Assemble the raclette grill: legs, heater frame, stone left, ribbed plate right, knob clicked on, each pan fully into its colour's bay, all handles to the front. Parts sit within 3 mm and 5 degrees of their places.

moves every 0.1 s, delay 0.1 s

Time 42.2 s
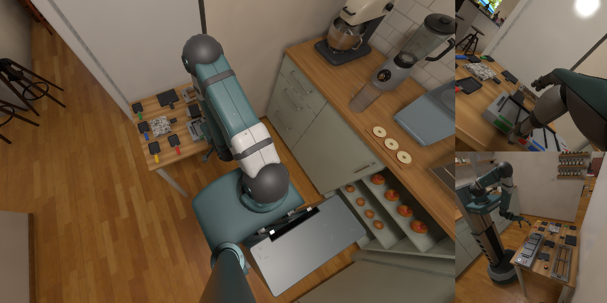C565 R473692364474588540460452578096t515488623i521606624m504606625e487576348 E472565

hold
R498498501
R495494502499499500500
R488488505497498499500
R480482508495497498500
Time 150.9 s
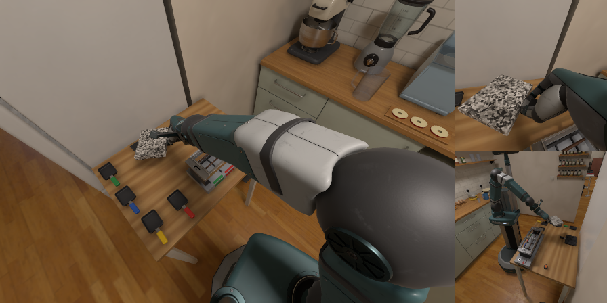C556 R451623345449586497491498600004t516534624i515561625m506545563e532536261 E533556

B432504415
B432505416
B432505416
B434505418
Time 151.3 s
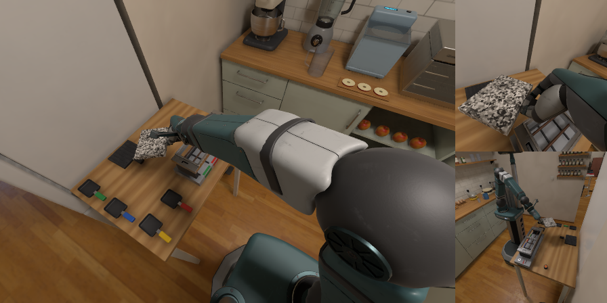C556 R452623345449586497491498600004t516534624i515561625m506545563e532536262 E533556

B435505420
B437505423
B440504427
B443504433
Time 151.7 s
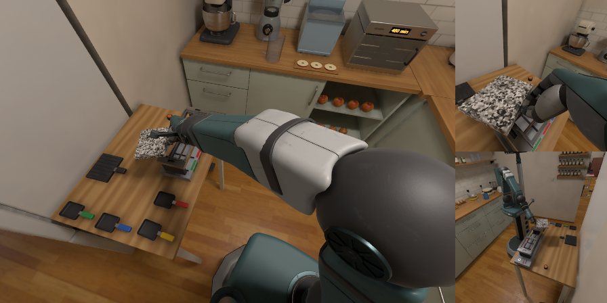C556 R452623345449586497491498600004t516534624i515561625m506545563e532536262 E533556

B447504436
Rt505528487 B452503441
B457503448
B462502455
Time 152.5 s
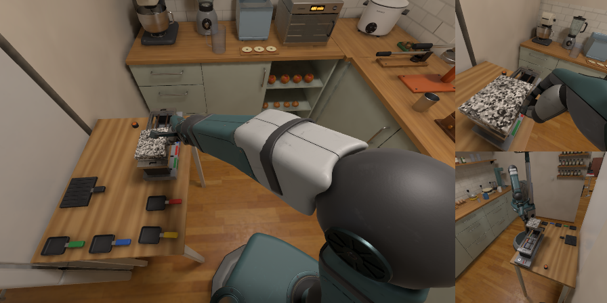C556 R451623345449586497491498600004t516534624i515561625m506545563e532536260 E533556

R498499498 B494501492
hold
hold
hold
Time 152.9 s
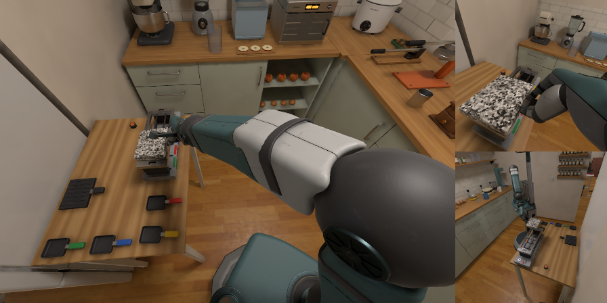C556 R451623345449586497491499600004t516534624i515561625m506545563e531536259 E533556

hold
hold
hold
hold
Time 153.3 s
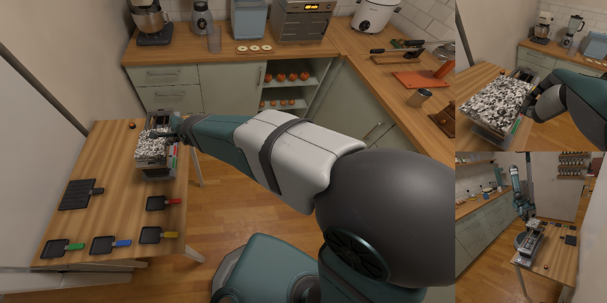C556 R451623345449586497491499600004t516534624i515561625m506545563e531536259 E533556

hold
R501498500 B498500502
B490500512
B478499527
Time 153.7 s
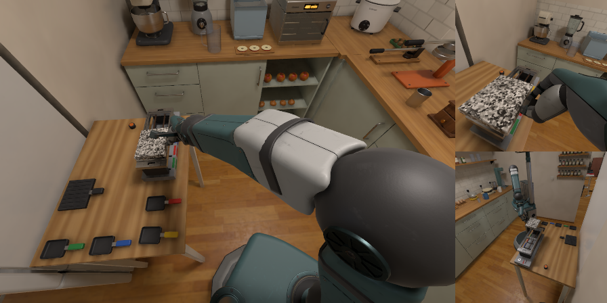C556 R451623345449586497491499600004t516534624i515561625m506545563e531536259 E533556

R497498495 B472499539
B477499535
R500498499 B489499520
hold
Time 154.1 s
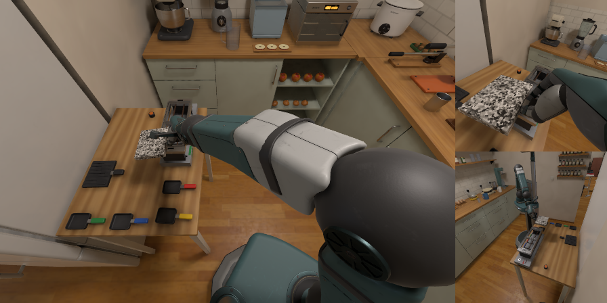C556 R452623346449586497491498600004t516534624i515561625m506545563e533536261 E533556

R501498501
Rt504527488i506471486
hold
hold
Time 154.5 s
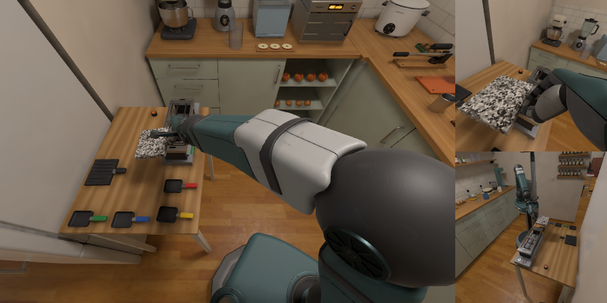C556 R452623345449586497491498600004t516534624i515561625m506545563e532536259 E533556

hold
hold
hold
R502499503500500501500
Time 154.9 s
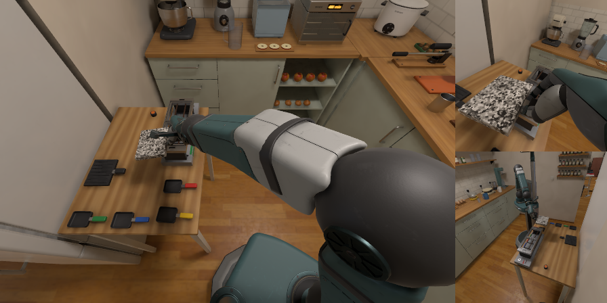C556 R451623345449586497491498600004t516534624i515561625m506545563e532536259 E533556

R504500508500501501500
R505501514500502500500
R507502521501502500500
R511504529502503500500
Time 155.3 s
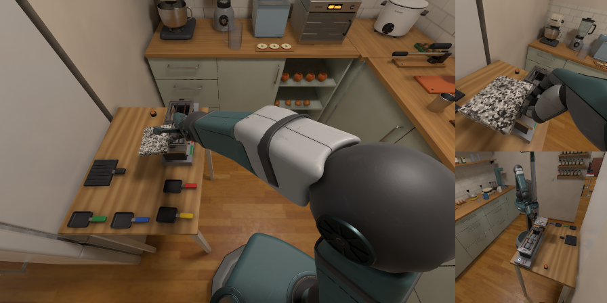C556 R454624350450587498493498600004t515534624i515561625m506545563e531537261 E533556

R514504534501504499500
R516505534501504499500
R515506530501503499500
R511510522501502500500
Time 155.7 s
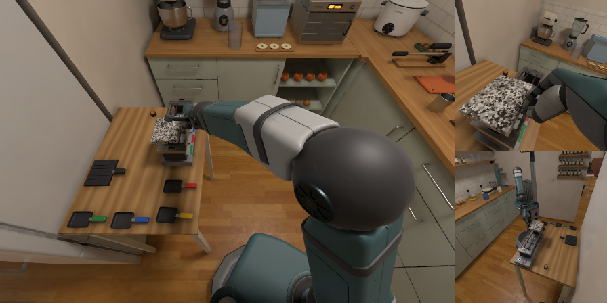C556 R460627365453588502498497600004t515534624i515561625m506545563e530540268 E533556

R507514514501502501500
R503514506
R501509501
R500503499
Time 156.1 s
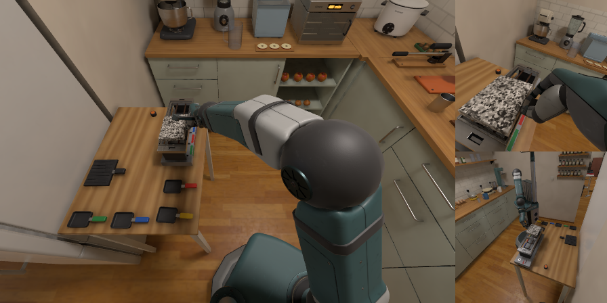C556 R463633371453588504501496600004t515534624i515561625m506545563e529544274 E533556

hold
hold
R499498498
R499499498
R498501498
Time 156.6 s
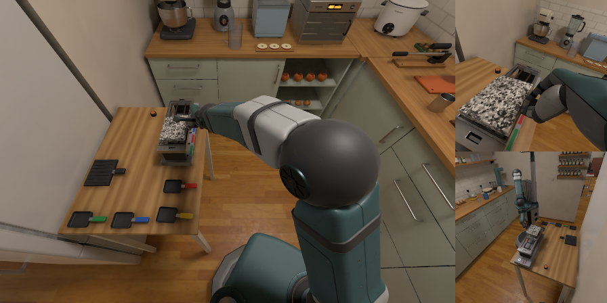C556 R463634371453588504501496600004t515534624i515561625m506545563e528544275 E533556

R497504498
R498506498
R498507498
R497507498
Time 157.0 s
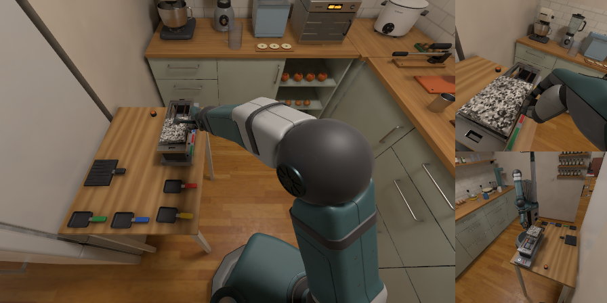C556 R463637371453588504501496600004t515534624i515561625m506545563e528545276 E533556

R497506499
R497505499
R498505498
R499503498
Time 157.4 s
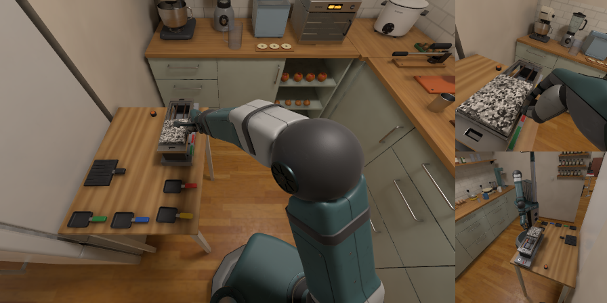C556 R462640371453588504501496600004t516534624i515561625m506545563e527546277 E533556

hold
hold
hold
R500500499t502514495i503484494
R501500500501500500500t501500500i500499500
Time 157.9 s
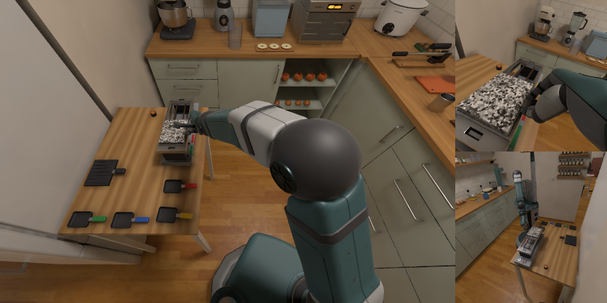C556 R462641370453588504501496600004t516534624i515561625m506545563e526547277 E533556

R501499500t500498500i500502500
Rt500496500i500504500
R501498499t500488500i500510500m500500502
R502498499t500484500i500514500m500497504
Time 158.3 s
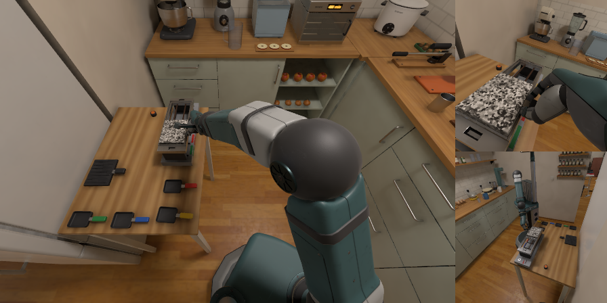C556 R462641371453588505500495600009t516531624i515565625m506545563e526547278 E533556

Rt500488500i500509500m500499509
R501499500t500495501i500503500m500499507
R501499500t500500501i500499500m500501506
Rm500501503
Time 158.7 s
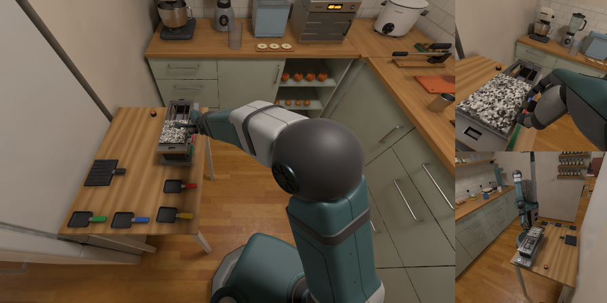C556 R462640370453588505501495600027t516518624i515575625m506543571e527546277 E533556

Rm500501502
hold
Rm500500501
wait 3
R501500500
R501500501
hold
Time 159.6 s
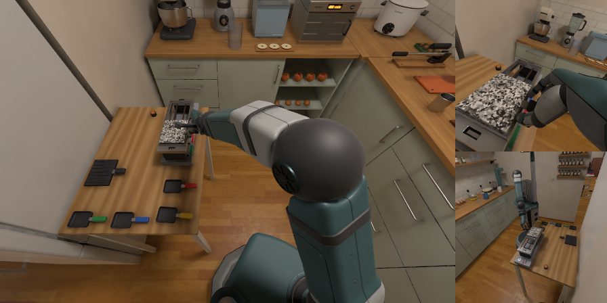C556 R463640371453588505501495600025t516519625i515575625m506544574e527546277 E533556

hold
hold
R502496500
R504491500500501500500
R507484500
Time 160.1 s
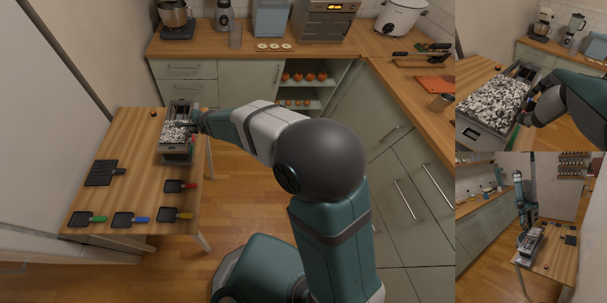C556 R463639371453588505501495600025t516519625i515575625m506544574e527546277 E533556

R507481502500501500500t500502500
R500485508499502501500t500506499i500495499m500500499
R491491516499502502500t500501500i500499500m500500501
R484495525499502503500
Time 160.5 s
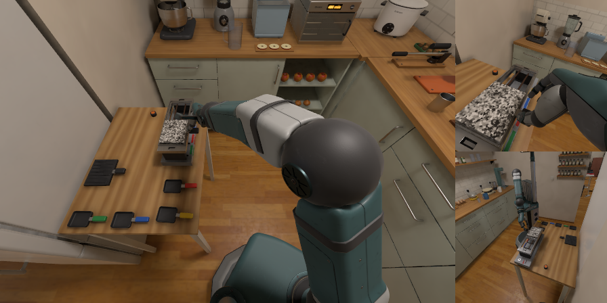C556 R464632373452587506503496600021t516522624i515572625m506544574e529544275 E533556

R480495530500503503500t499498500m500500501
R480495530500502504500
R482496526500502503500
R488497518500502503500
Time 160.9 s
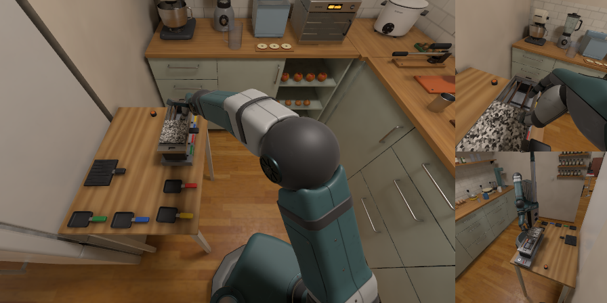C556 R456630386448585506507497600023t515520624i515574625m506543575e524551282 E533556

R493497511
R497498505
hold
hold
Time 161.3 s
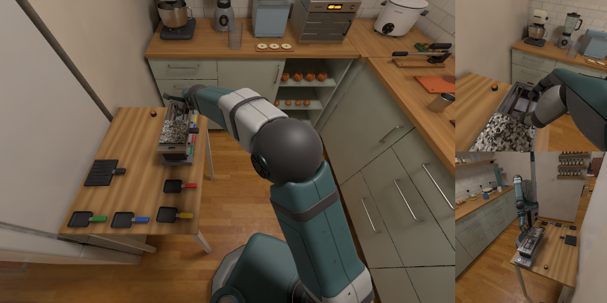C556 R453630390447584507508497600023t515520624i515574625m506543575e522555286 E533556

hold
B500500501
B493500503
B481500507
B467500507
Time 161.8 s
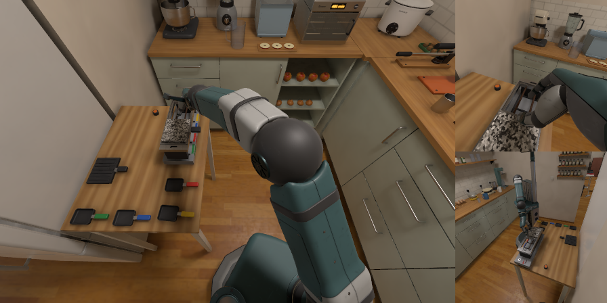C556 R452630389446584507508497600023t515520624i515574625m506543575e522555286 E533556

B456500506
B447500510
B441501513
B438501515
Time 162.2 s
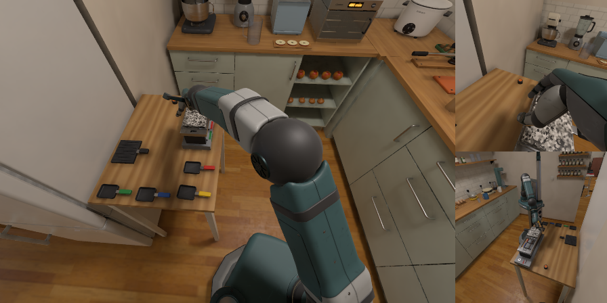C556 R452630390447584507508497600023t515520624i515574625m506543575e524555289 E533556

B439501518
B443501519
B449501517
B459501515
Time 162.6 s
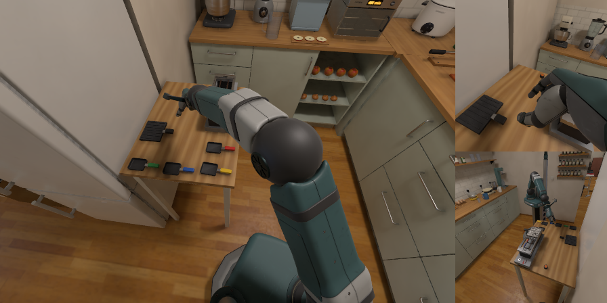C556 R453630390447584507508497600023t515520624i515574625m506543575e524555289 E533556

B471501512
B485502507
hold
hold
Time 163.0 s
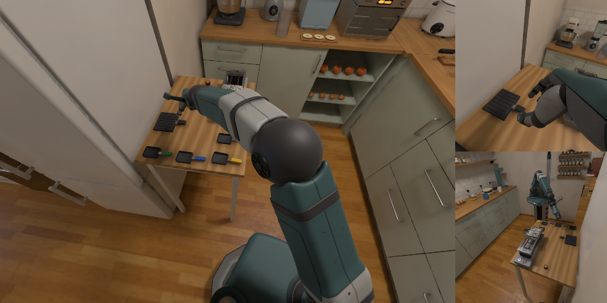C556 R453629390447584507508497600023t515520624i515574625m506543575e523555287 E533556

hold
hold
hold
hold
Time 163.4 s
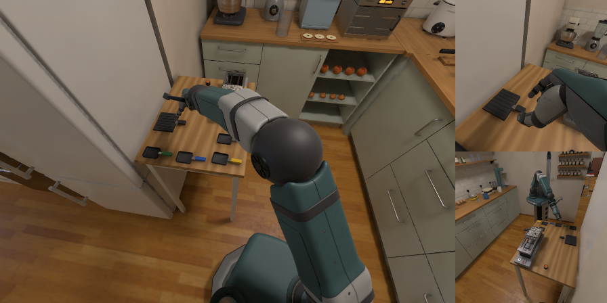C556 R453630390447584507508497600023t515520624i515574625m506543575e522555286 E533556

hold
R498503502 B500500500
R496509506500501501500
R492517512
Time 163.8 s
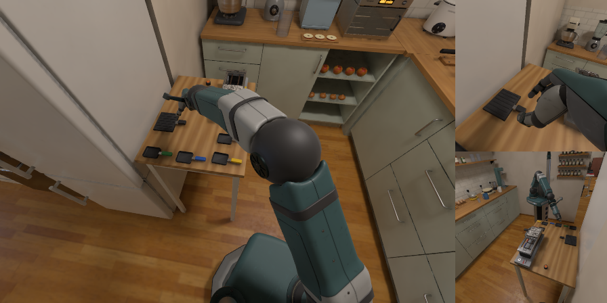C556 R452630391446584507508497600023t515520624i515574625m506543575e522556287 E533556

R488524517499502502500
R483533522499502503500
R480539527499503504500
R480541528499503504500
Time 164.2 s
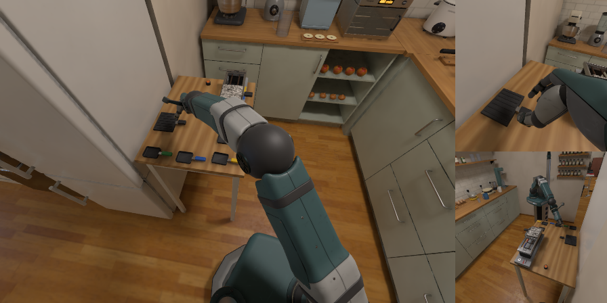C556 R446642399444583507511499599023t515520624i515574625m506543575e517566294 E533556

R483540525500502504500
R488536518500502503500
R494530510
R498522505
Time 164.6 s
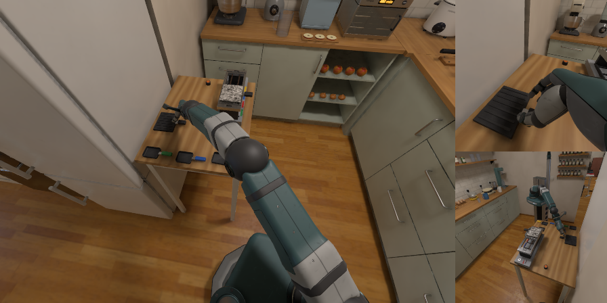C556 R439659408441580508514501599023t515520624i515574625m506543575e512587302 E533556

R500514502
R500507500
hold
hold
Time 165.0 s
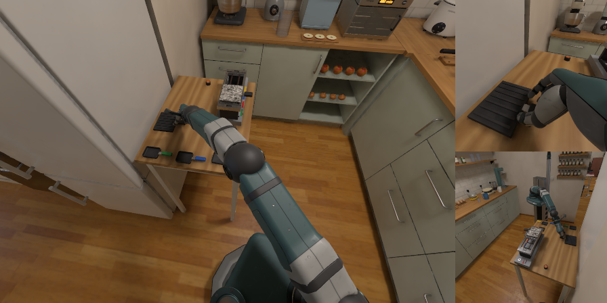C556 R439664409441580508514501599023t515520624i515574625m506543575e511594304 E533556

R501499500
R501500500
R502503501
R503506503
R503509504501500500500
R503511504
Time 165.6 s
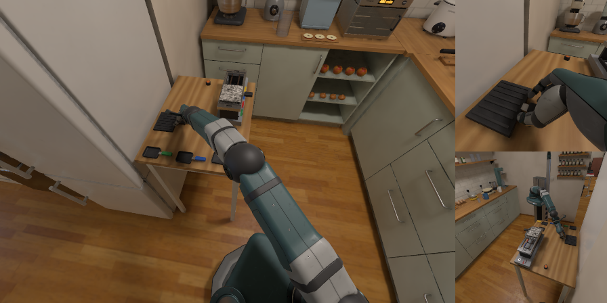C556 R439665409441580508515500599023t515520624i515574625m506543575e511595304 E533556

R501511502
R499508501
R499505500
hold
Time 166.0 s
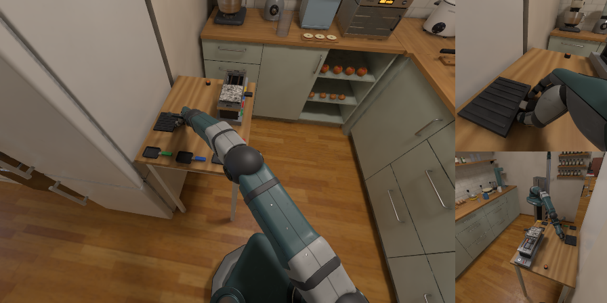C556 R440670410441580509515499599023t515520624i515574625m506543575e511599305 E533556

hold
Rt500505500i500495500
hold
Rt500505500i500495500
